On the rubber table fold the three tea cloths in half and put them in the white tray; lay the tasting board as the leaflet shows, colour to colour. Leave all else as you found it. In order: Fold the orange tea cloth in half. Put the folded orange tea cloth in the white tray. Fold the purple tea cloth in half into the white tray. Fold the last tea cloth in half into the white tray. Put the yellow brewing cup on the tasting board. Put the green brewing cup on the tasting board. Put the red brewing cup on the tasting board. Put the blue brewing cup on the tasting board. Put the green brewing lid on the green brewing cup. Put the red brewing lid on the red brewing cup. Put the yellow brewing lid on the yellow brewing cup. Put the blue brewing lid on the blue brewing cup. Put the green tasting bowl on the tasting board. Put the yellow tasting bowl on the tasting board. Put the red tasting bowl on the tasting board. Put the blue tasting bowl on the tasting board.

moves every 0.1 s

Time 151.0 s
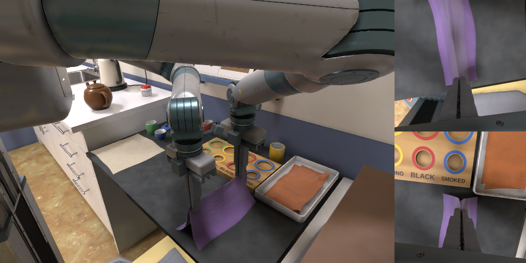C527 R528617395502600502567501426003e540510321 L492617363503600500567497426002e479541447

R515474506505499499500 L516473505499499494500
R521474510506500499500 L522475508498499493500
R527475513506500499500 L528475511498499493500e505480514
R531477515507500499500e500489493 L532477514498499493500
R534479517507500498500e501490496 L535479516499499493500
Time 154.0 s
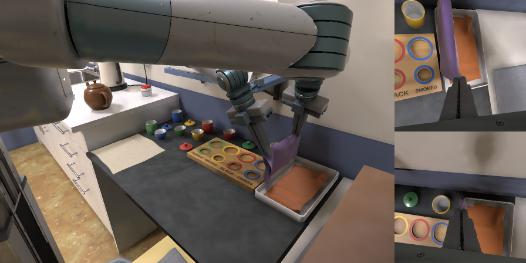C527 R584604435512594533567517428003e538515340 L550604402542590490563462432002e472529478

hold
hold
hold
hold
hold
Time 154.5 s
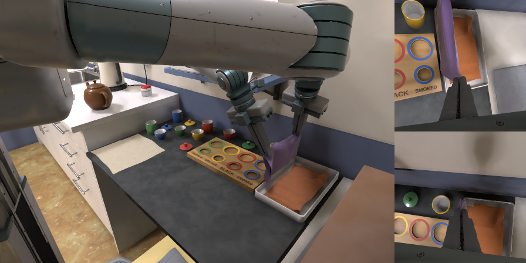C527 R584604435512594533567517428003e538515340 L550604402542590490563462432002e472529478

hold
hold
hold
hold
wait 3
R504498495500500499500 L503499494500500499500
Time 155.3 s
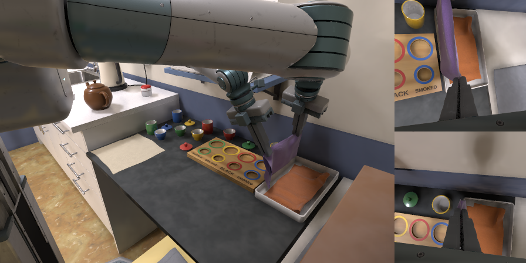C527 R584604435512594533567517428003e538515340 L550604402542590490563462432002e472529478

R510498489500500498500 L509499488499500498500e506501488
R517498481499500497500 L516499480498500498500e509501481
R522498476499500497500 L521498475497500497500e511502476
R525498473498500496500 L524498471497500497500
R525498472498500496500 L525498470496500496500
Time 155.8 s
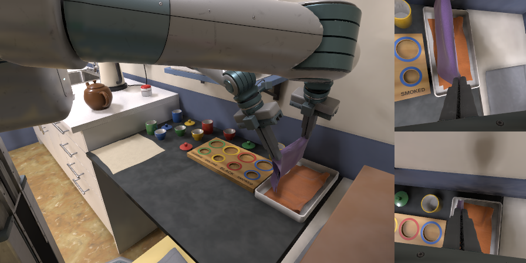C527 R590604429514594532568515428003e538514336 L555604396544589488562460433002e476530471

R525498472498500496500 L525498470496500496500
R526498471498500496500 L525498471496500496500
R526499472498500495500 L524498470496500496500e509506469
R525500472499500495500 L524499470495500496500e509505469
R525503472499500494500 L524502471495500496500
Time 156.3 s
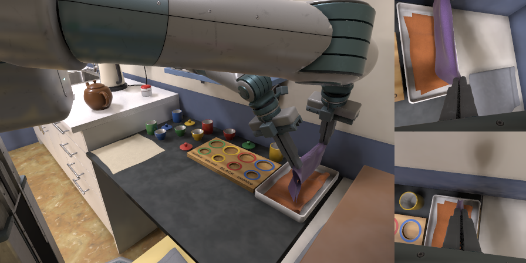C527 R601604418519594530568509428003e539514331 L566604385548586484561454435003e479532459

R523505474499501494500 L523504473495501497500
R519505480499500495500 L518504478495501497500
R514504485499500496500 L513504484
R507504492 L506505492
R501506498 L500505497
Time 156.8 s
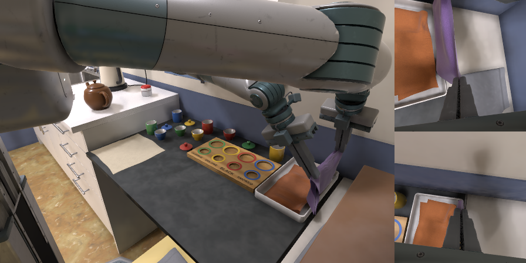C527 R610606408525593528569504427003e539516328 L575606376551583479559448438003e481535450

R496508503 L496507502
R493511507500500500500 L493510505500500500500
R491512510499500501500 L491512507
R489512511 L489513509501500501500
R488511513 L487512511
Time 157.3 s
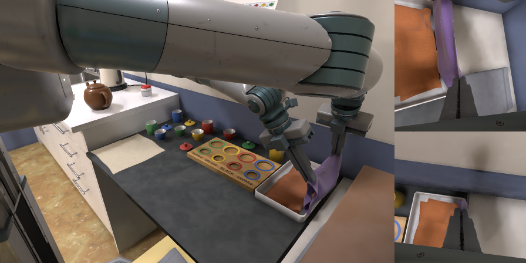C527 R608610410524593527569504427003e539518331 L573610377551583479559448438003e479538451

R486510514499500500500 L485510513502500502500e496502510
R485509516 L484508514e496501513
R484508516e497504519 L484507515502500502500
R484508516500500501500e497505519 L484508515
R484509516 L484510515502501502500
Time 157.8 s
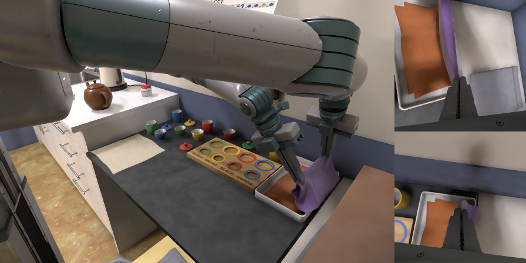C527 R603615416523594526569503427003e538519335 L568614383550585481560451437003e478538457

R485510515500500501500 L485511514
R486511514499500500500 L486511513501500502500
R486512514499500500500 L486512513501500502500
R486512514 L486512512501500502500
R487513513 L486513512502500501500
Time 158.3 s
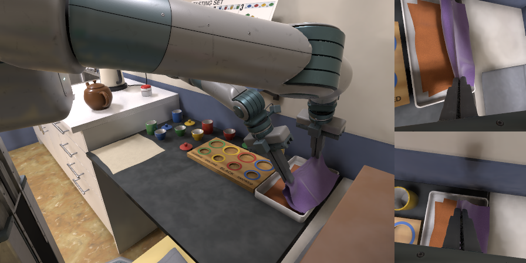C527 R597620421522594525568503427003e536522340 L563619388547586483561454435002e475541461

R488513513500500500500 L487514512502500501500
R488514512499500501500 L488515511502500502500
R489515511 L488516510
R489515511 L489516510501500502500
R489516510 L489516510e496506504
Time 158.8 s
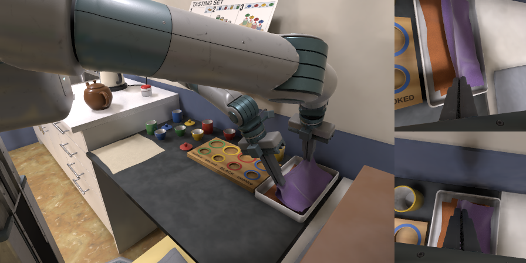C527 R593626425521595524568503427003e534526346 L559626393546588485562457434002e473544464

R489516510500500500500 L489516509502500501500
R489516510 L489516509502500501500
R491514508 L490515508
R492513508 L491514508501500501500
R493511507 L492511506
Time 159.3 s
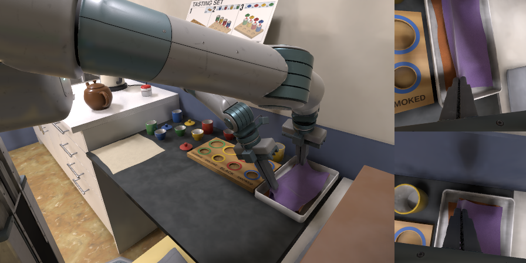C527 R590632429520595524568504427003e531530350 L555632396544589487562459434002e471546465

R494509505 L493509505
R495506504 L495506504
R496503503 L496504503
R497501502 L497502502
L497501501
